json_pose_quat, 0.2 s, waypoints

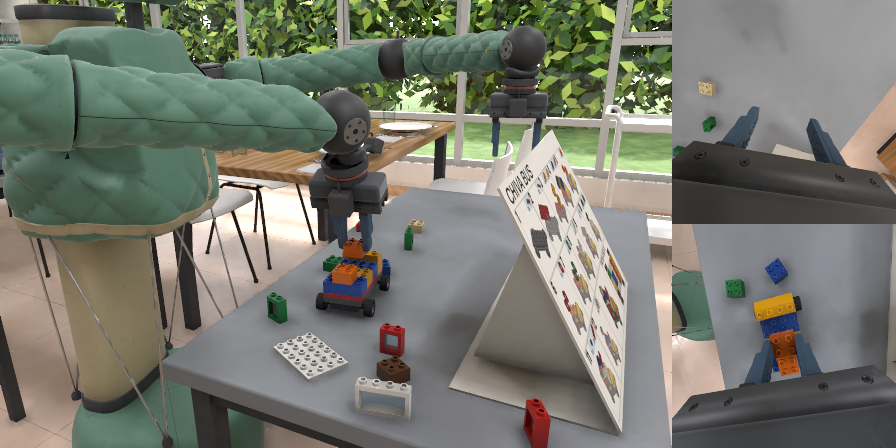R 656 -310 850, 1 29 -96, 100 -6 0, 30. L 897 102 926, 0 0 -100, 100 -4 0, 67. Base. Camera 874 -1083 1154, -29 90 -32, 95 30 -2
{"right": {"position": [0.656, -0.310, 0.850], "rotation": [0.103, -0.720, -0.678, -0.107], "gripper": 0.030}, "left": {"position": [0.897, 0.102, 0.926], "rotation": [0.002, 0.720, 0.694, 0.001], "gripper": 0.067}, "base": [0.000, 0.000, 0.000]}

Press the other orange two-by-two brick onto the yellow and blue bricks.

{"right": {"position": [0.651, -0.304, 0.840], "rotation": [0.104, -0.711, -0.687, -0.105], "gripper": 0.020}}
